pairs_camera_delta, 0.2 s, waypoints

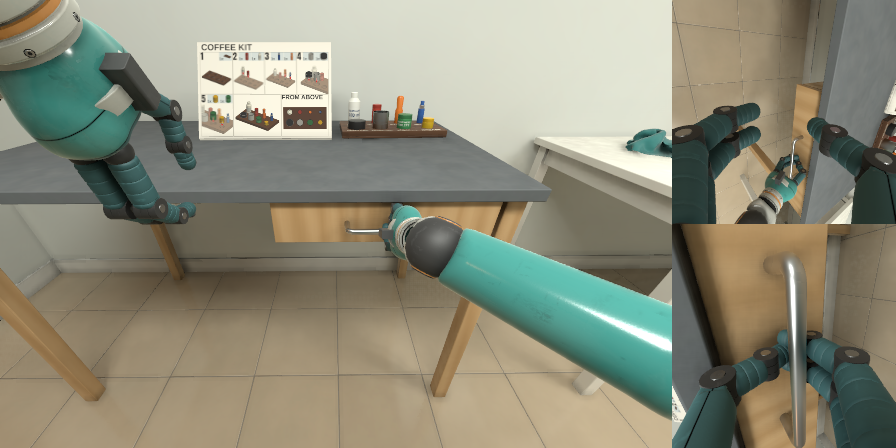R 117 4 551, -1 -10 99, 0 99 10, 0, tips 0 0 142, 12 3 144, -12 3 144. L -164 -44 274, -1 38 92, -1 -92 38, 41, tips 0 29 145, 12 -29 147, -12 -28 147. Base. Head 0 32. Camera 1061, 0 -85 -52

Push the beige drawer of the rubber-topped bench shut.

R: position x=-1 y=+2 z=-3 rotation rx=+0.3 ry=-0.1 rz=+0.0 thumb thumb_x=+0 thumb_y=+8 thumb_z=-5 index index_x=+0 index_y=-8 index_z=-4 middle middle_x=+0 middle_y=-8 middle_z=-4 | L: position x=+0 y=+0 z=+0 grip=+1 thumb thumb_x=+0 thumb_y=-1 thumb_z=+0 index index_x=+0 index_y=+0 index_z=+0 middle middle_x=+0 middle_y=+0 middle_z=+0
